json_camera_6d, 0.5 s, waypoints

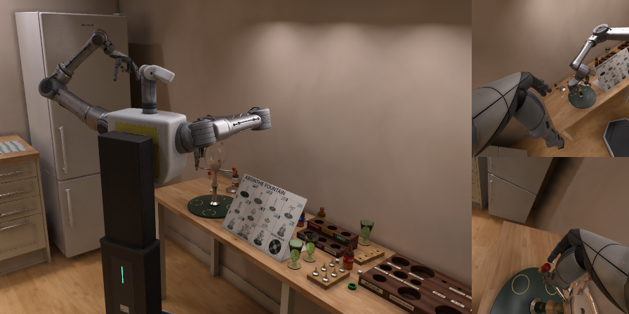R -219 31 2289, -5 96 27, -18 -27 94, 14, tips 15 29 134, 16 72 136, 7 47 80, -11 43 71. L -561 -406 2099, 7 99 15, -84 14 -53, 99, tips 9 6 133, 26 -109 135, 7 -109 135, -11 -44 72. Base. Camera 1782, 3 -95 -30
{"right": {"position": [-0.219, 0.031, 2.289], "rotation": [-0.982, -0.001, -0.188, -0.181, -0.273, 0.945], "gripper": 0.014, "thumb": [0.015, 0.029, 0.134], "index": [0.016, 0.072, 0.136], "middle": [0.007, 0.047, 0.080], "ring": [-0.011, 0.043, 0.071]}, "left": {"position": [-0.561, -0.406, 2.099], "rotation": [0.545, 0.090, -0.833, -0.835, 0.144, -0.531], "gripper": 0.099, "thumb": [0.009, 0.006, 0.133], "index": [0.026, -0.109, 0.135], "middle": [0.007, -0.109, 0.135], "ring": [-0.011, -0.044, 0.072]}, "base": [0.000, 0.000, 0.000]}

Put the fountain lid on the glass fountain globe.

{"right": {"position": [-0.200, -0.042, 2.299], "rotation": [-0.992, -0.057, -0.112, -0.092, -0.282, 0.955], "gripper": 0.024, "thumb": [0.014, 0.023, 0.134], "index": [0.016, 0.078, 0.136], "middle": [0.007, 0.047, 0.080], "ring": [-0.011, 0.043, 0.071]}, "left": {"position": [-0.561, -0.406, 2.099], "rotation": [0.545, 0.091, -0.833, -0.835, 0.144, -0.531], "gripper": 0.099, "thumb": [0.009, 0.007, 0.133], "index": [0.026, -0.109, 0.135], "middle": [0.007, -0.109, 0.135], "ring": [-0.011, -0.044, 0.072]}, "base": [0.000, 0.000, 0.000]}
